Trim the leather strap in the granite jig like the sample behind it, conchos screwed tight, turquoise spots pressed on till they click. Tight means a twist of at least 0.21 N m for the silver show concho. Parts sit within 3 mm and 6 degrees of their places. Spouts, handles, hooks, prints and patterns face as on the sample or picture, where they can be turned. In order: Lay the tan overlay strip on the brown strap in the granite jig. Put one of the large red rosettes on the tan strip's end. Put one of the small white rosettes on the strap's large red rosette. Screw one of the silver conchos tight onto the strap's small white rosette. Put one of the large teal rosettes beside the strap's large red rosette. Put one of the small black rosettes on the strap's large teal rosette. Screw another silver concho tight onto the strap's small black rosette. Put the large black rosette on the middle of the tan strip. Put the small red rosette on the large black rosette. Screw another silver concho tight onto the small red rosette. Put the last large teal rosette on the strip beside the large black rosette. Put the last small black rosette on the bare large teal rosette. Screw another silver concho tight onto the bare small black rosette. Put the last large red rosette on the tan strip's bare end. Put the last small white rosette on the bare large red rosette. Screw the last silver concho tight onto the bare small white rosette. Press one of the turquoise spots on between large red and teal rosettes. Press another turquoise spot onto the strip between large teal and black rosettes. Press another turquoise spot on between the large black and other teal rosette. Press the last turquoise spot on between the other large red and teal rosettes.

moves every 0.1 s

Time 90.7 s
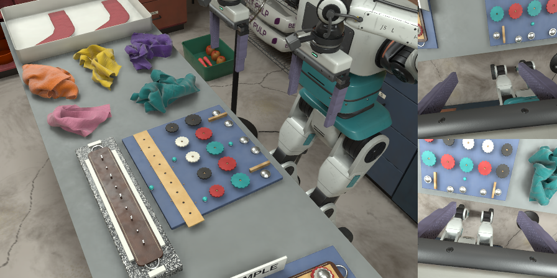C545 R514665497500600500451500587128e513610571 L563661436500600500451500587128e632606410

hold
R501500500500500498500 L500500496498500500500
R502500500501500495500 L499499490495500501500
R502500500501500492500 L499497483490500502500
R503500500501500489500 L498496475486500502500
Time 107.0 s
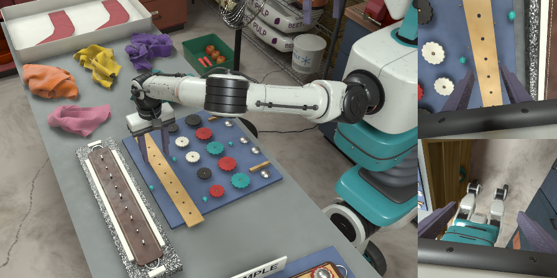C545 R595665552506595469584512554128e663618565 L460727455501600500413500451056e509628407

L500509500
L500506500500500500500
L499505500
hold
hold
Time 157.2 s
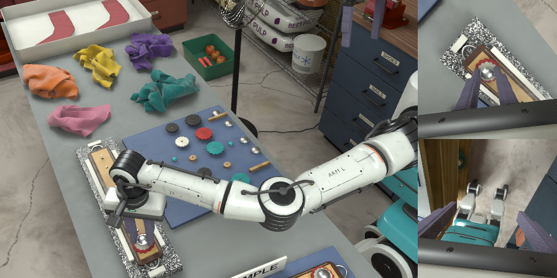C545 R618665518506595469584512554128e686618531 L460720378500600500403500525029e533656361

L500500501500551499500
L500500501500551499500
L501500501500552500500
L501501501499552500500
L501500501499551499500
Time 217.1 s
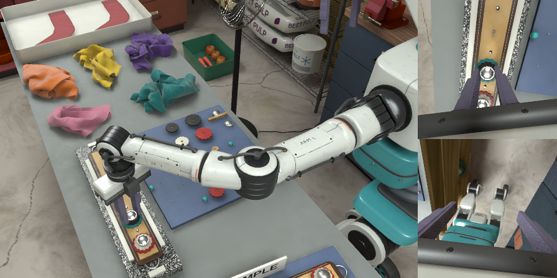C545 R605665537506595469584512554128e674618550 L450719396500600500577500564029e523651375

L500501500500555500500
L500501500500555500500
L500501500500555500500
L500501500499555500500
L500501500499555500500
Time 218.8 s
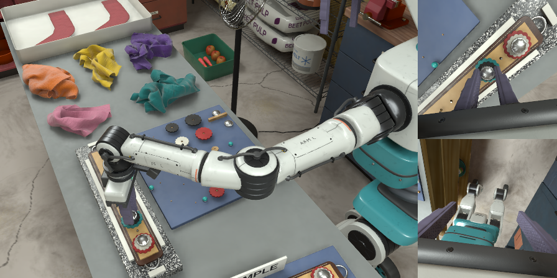C545 R605665537506595469584512554128e674618550 L450719396500600501490501400029e523651375

hold
hold
hold
L500500500500487500500
L500500500500465500500
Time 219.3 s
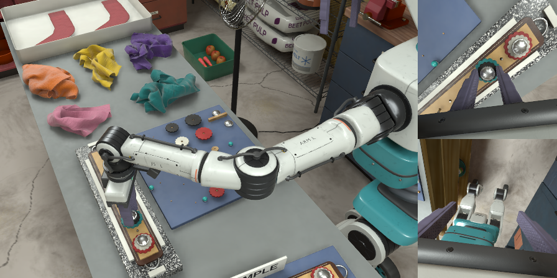C545 R605665537506595469584512554128e674618550 L450720396500600501498501400037e523651375

L500500500500451500500
L500499500500446500500
L500499500500445500500
L500500500500445500500
L500500500500445500500
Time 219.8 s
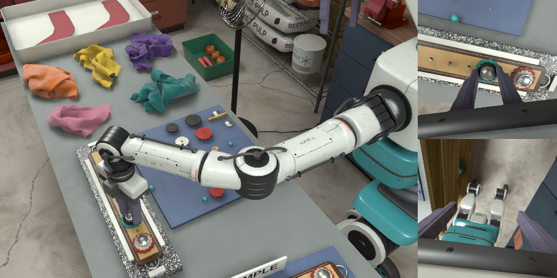C545 R605665537506595469584512554128e674618550 L450719396500600500582500443037e523651375

L500500500500445500500
L500500500500445500500
L500500500500445500500
L500500500500445500500
L500500500500445500500
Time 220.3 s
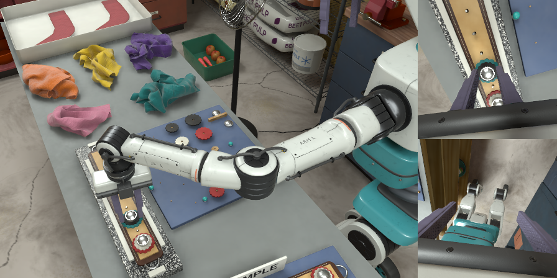C545 R605665537506595469584512554128e674618550 L450719396500600500591500542037e523651375

L500500500500446500500
L500500500500446500500
L501500500500445500500
L501500500500445500500
L500500500500445500500
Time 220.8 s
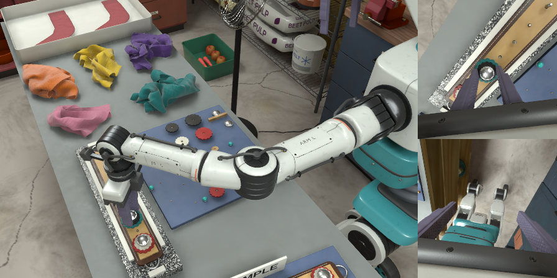C545 R605665537506595469584512554128e674618550 L451719396500600500511500599037e523651375

L500501500501445500500
L500501500501445500500
L500500500500445500500
L500500500500445500500
L500500500500445500500
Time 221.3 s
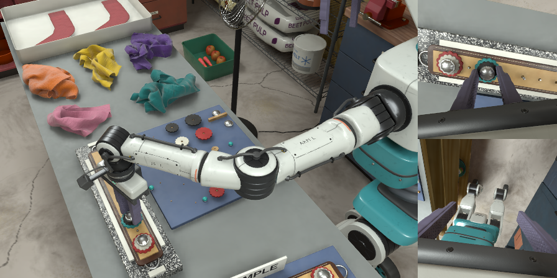C545 R605665537506595469584512554128e674618550 L451720396500600500420500560037e523651375

L500500500500445500500
L500500500500445500500
L499500500500445500500
L499500500500446500500
L500500500500446501500
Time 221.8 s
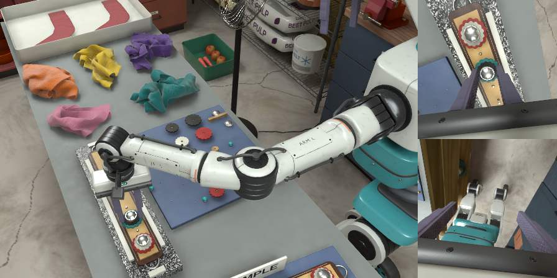C545 R605665537506595469584512554128e674618550 L450720396501600500408501462037e522652376

L500500500500445501500
L500499500500457500500
L500500501500479500500
L500500500500495500500
hold
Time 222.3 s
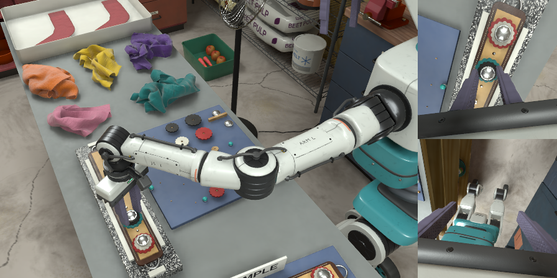C545 R605665537506595469584512554128e674618550 L451720396500600500445500416037e523651375

L500500500500500500463
hold
hold
hold
hold
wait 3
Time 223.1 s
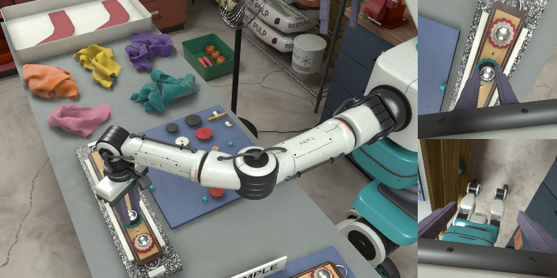C545 R605665537506595469584512554128e674618550 L450720396500600500445500416029e523651375

L500500500500522500500
L500500500500544500500
L500500500500551500500
L500500500500551500500
L500500500500551500500
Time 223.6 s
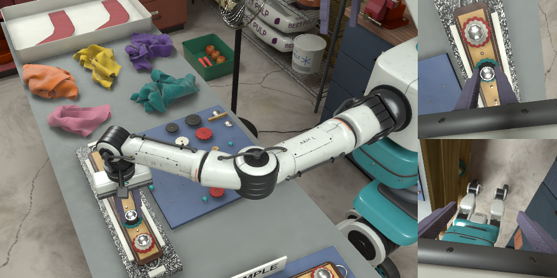C545 R605665537506595469584512554128e674618550 L451720396500600500404500472029e523651375

L500500500500551500500
L500500500500551500500
L500500500500551499500
L500500500500552499500
L500500500500552500500
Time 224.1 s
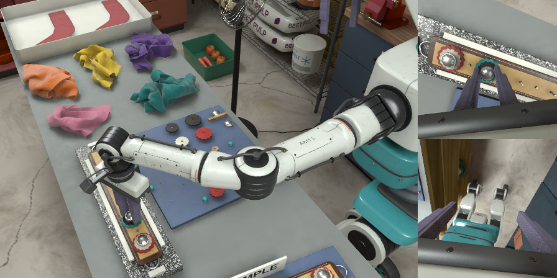C545 R605665537506595469584512554128e674618550 L450720396500600501422500563029e523651375

L500500500500551500500
L500500500499551500500
L501500500499551500500
L501500500500551500500
L501500500499552500500
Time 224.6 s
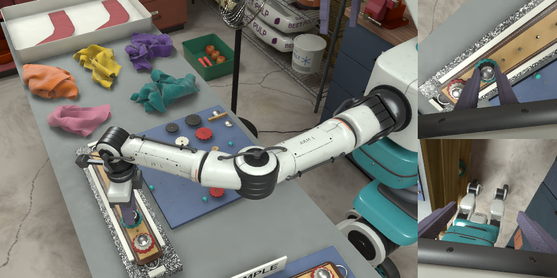C545 R605665537506595469584512554128e674618550 L450720396500600501507499600029e523651375

L500500500499552500500
L500500500500551500500
L500500500500551500500
L500500500499551500500
L500500500499551500500
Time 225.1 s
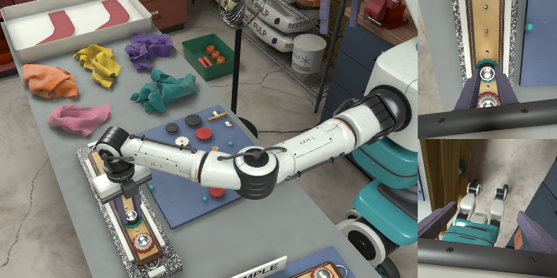C545 R605665537506595469584512554128e674618550 L450720396500600500587500550029e523651375

L500500500500552500500
L500500500500552500500
L500500500500551500500
L500500500500551500500
L500500500500551500500
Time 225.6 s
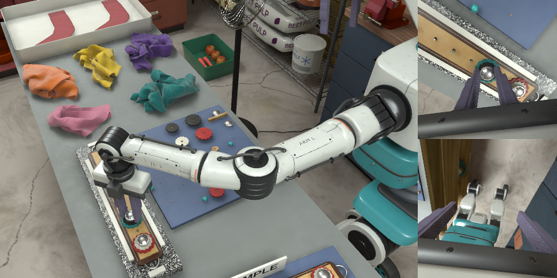C545 R605665537506595469584512554128e674618550 L450720396500600500590500457029e523651376

L500500500500551500500
L500500500500552500500
L500500500500552500500
L500500500500551500500
L500500500500547500500
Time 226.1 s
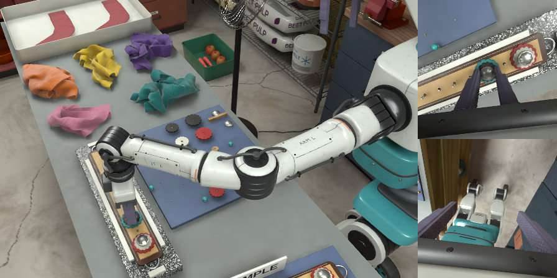C545 R605665537506595469584512554128e674618550 L450720396500600500516500401029e523651375

L500500500500530500500
L500500500500511500500
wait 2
L500500500500500500510
L500500500500500500508
hold
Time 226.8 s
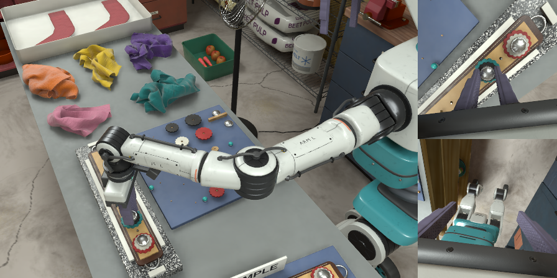C545 R605665537506595469584512554128e674618550 L450720396500600500489500401029e523651375

hold
hold
hold
L500500500500487500500
L500500500500465500500
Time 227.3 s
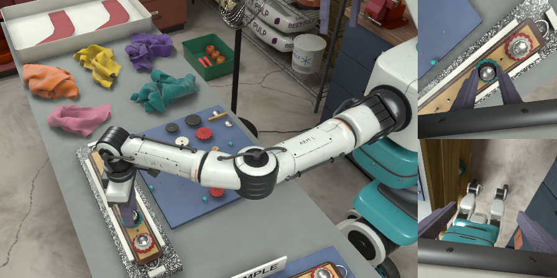C545 R605665537506595469584512554128e674618550 L450720396500600500504500400037e523651375

L500500500500451500500
L500500500500446500500
L500500500500445500500
L500500500500445500500
L500500500500445500500
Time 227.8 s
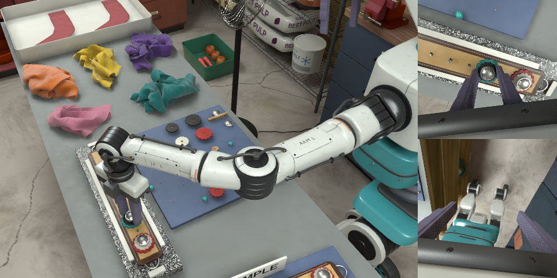C545 R605665537506595469584512554128e674618550 L450720396500600500587500451037e523651376

L500500500500445500500
L500500500500445500500
L500500500500445500500
L500500500500445500500
L501500500500445500500
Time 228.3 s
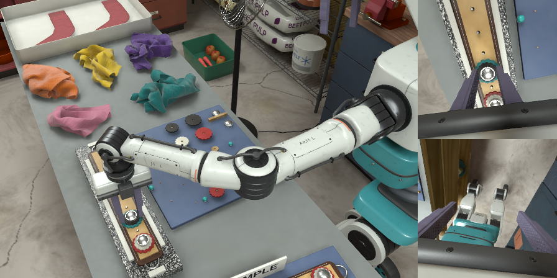C545 R605665537506595469584512554128e674618550 L450720396500600500587500550037e523651376

L501500500500445500500
L500500500500445500500
L500500500500445500500
L500500500500445500500
L500500500500445500500
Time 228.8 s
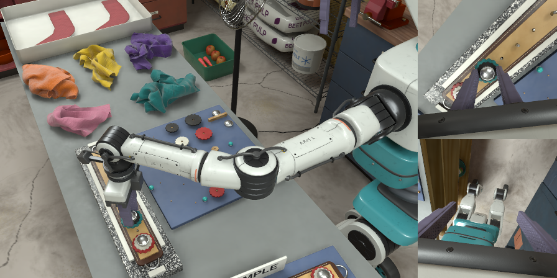C545 R605665537506595469584512554128e674618550 L450720396500600500501500600037e523651375

L500500500500445500500
L500500500500445500500
L500500500500445500500
L500500500501445500500
L500500500501445500500
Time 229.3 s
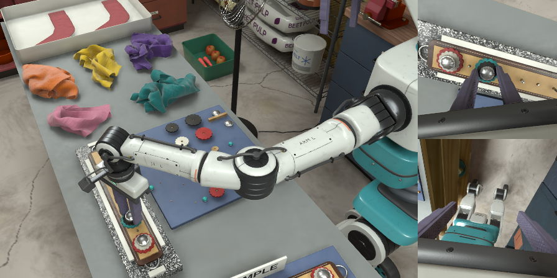C545 R605665537506595469584512554128e674618550 L450720396500600501414500552037e523651376

L500499500500445500500
L500500501500445500500
L500500501500445500500
L500500500500445500500
L500500500500445500500
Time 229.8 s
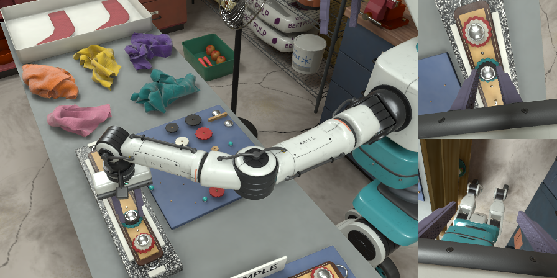C545 R605665537506595469584512554128e674618550 L451720396500600501412501453037e523651376

L499500499500445500500
L499499500500458500500
L500499500500480500500
L500500500
hold
L500500500500500500463
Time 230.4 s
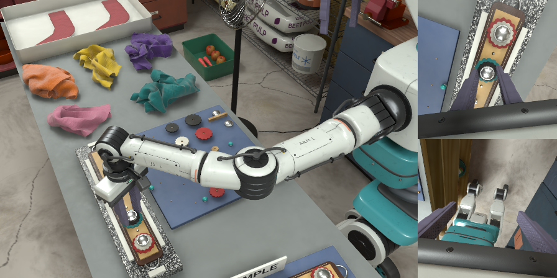C545 R605665537506595469584512554128e674618550 L450719396500600501445501417037e523652376

hold
L500500500
hold
hold
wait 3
L500500500500523500500
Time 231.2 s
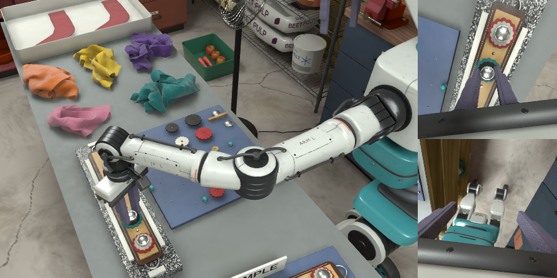C545 R605665537506595469584512554128e674618550 L450719396500600501445501417029e523651376

L500500500500546500500
L500500500500554500500
L500500500500554500500
L500501500500555500500
L500501500500555500500
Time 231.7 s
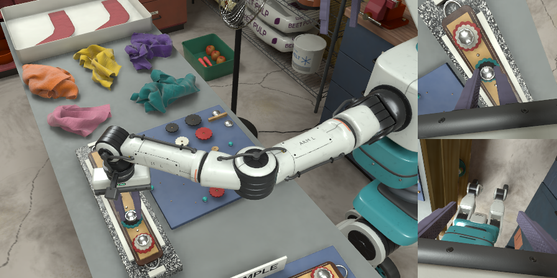C545 R605665537506595469584512554128e674618550 L451719396500600500400500497029e523651376

L500501500500555500500
L500501500500555500500
L500501500500555500500
L500501500500555500500
L500501500500555500500
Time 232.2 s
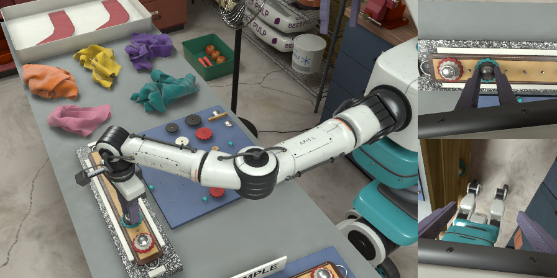C545 R605665537506595469584512554128e674618550 L451720396500600500446500584029e523651375

L500501500500554500500
L500501500500554500500
L500501500500555500500
L500501501500555500500
L500501501500555500500
